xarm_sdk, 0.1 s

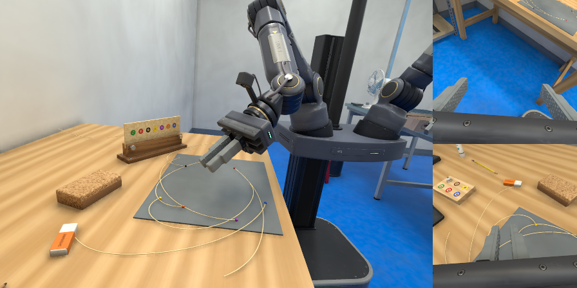R 543 -591 903, 40 -73 -56, -88 -48 0, 15. L 408 77 937, 32 -73 -60, -88 -46 10, 110. Camera 963 -636 1077, -94 12 -31, 11 99 7
right.set_servo_cartesian([542.5, -590.6, 902.6, 179.8, -56.1, -61.0])
right.set_gripper_position(116)
left.set_servo_cartesian([407.8, 76.6, 937.5, 170.9, -52.3, -55.2])
left.set_gripper_position(850)

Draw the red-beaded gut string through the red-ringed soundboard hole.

right.set_servo_cartesian([592.1, -564.9, 894.4, 179.7, -56.0, -55.9])
left.set_servo_cartesian([407.7, 76.4, 937.4, 170.9, -52.4, -55.3])
